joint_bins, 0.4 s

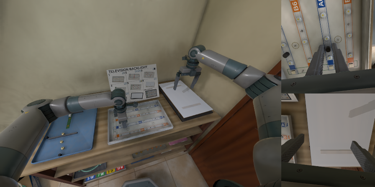R joints 85 52 -75 85 -94 100 -148, 660 -415 174, 0 0 -100, 0 -100 0, 128. L joints 72 24 -86 115 74 -94 6, 498 50 25, 0 0 -100, -99 -11 0, 22. Torso joints 677. Base. Camera 140 -13 611, 75 -10 -66, -14 -99 0

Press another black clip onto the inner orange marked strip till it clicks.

128 128 128 128 128 128 128 255 132 128 131 130 134 125 129 45 128 128 128 128
